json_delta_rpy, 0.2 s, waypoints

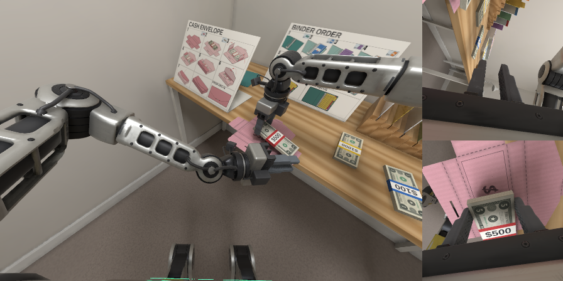R 511 -181 835, 0 0 -100, 71 -70 0, 66. L 324 -194 881, 14 -98 -12, 8 -11 99, 22. Base. Camera 118 1 1201, 66 1 -75, 2 -100 0

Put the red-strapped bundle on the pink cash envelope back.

{"right": {"position": {"x": 0.0, "y": 0.1, "z": 0.0}, "rotation": {"roll": -0.1, "pitch": 0.1, "yaw": 0.0}, "grip": 0.51}, "left": {"position": {"x": 2.3, "y": -11.7, "z": -18.1}, "rotation": {"roll": -3.4, "pitch": 2.5, "yaw": 11.7}}, "base": {"forward": 0.3, "left": 0.1, "turn_left": 0.0}}
